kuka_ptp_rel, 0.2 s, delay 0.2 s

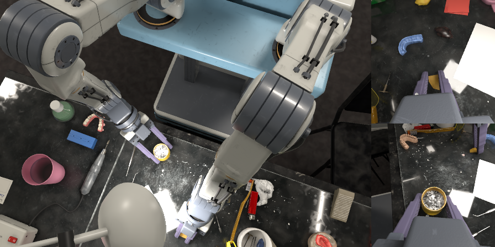R joints 9 55 137 -69 -47 -15, 601 -68 24, 24 66 -72, 94 -34 0, 46. L joints -14 54 108 11 -13 -6, 797 70 15, 50 -8 -87, -15 -99 0, 21. Torso joints 694. Camera 713 50 877, -25 -9 -96, -34 94 0

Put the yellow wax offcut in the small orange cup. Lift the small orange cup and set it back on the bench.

R: PTP_REL {A1 0.00, A2 -0.82, A3 0.38, A4 -0.38, A5 0.15, A6 0.55}
R: GRIP(40.0)
L: PTP_REL {A1 0.07, A2 -0.49, A3 0.21, A4 0.04, A5 0.27, A6 -0.11}
L: GRIP(15.5)
